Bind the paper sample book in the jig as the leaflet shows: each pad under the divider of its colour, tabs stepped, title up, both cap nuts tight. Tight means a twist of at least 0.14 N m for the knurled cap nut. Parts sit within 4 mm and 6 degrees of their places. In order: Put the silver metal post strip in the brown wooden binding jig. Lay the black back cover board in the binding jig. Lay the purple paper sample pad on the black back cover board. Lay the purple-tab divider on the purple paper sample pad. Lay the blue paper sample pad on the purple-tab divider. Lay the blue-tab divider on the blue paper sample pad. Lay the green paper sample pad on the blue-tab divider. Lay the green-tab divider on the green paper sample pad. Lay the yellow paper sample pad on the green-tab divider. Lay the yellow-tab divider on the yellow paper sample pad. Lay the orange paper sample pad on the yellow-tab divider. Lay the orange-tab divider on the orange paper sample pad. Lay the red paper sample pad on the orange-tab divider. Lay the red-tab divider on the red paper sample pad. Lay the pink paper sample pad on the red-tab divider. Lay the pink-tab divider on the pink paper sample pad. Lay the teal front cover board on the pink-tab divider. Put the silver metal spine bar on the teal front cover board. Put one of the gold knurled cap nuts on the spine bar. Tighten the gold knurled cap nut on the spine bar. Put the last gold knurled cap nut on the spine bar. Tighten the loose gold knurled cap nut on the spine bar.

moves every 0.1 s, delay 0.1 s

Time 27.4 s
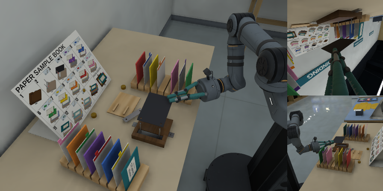C546 R526677416405504469528555421007e595620462

hold
hold
hold
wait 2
R500505501499500500500
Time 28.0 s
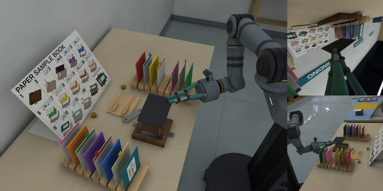C546 R526678416405504469528555421007e595620462

R500510502
R499513503
R499513502500500499500
R499511501
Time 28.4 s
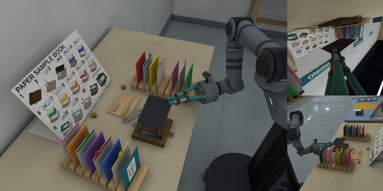C546 R526681417405504469528555421007e595624462

R500508501501500499500
R500504501
R499502501501500499500
R499501500
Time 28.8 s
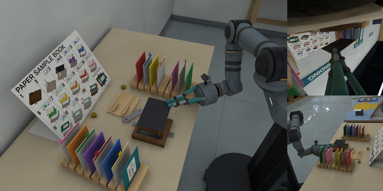C546 R526685417405505469528555421007e595626462

R500501498
hold
R501500499
R501500500
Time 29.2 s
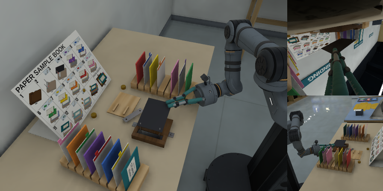C546 R526685417405506469529555422007e594626462

R501501501
R500501502
R499502501501500500500
R499504499502500500500
